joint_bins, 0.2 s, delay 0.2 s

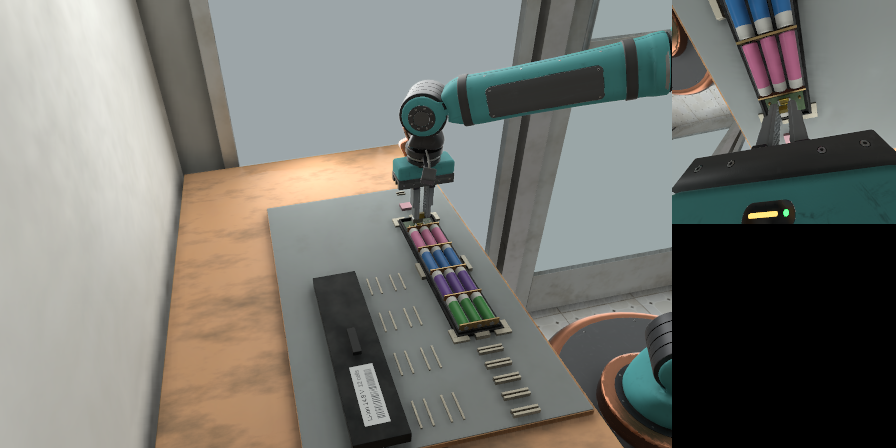R joints 49 -2 108 0 75 61, 431 -424 57, 0 0 -100, 94 -35 0, 13. Camera 993 234 648, -39 -71 -58, -86 51 -6

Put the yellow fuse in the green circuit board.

128 128 129 128 126 128 0
